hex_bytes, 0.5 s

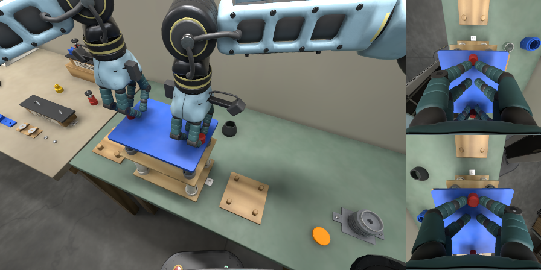R -21 326 245, -3 100 -2, -38 -3 -92, 18, tips 19 -17 129, 19 17 130, -19 13 129, -19 -13 129. L -161 304 305, 0 100 0, 39 0 92, 3, tips 19 9 131, 19 -10 131, -19 -10 131, -19 10 131. Base. Camera 554, 0 80 60, 100 0 0

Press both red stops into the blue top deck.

800800800800800800BB08057D580C80085080F8008288078007DA80B800800800800800800F93800800800800800800800800800800800800800800800
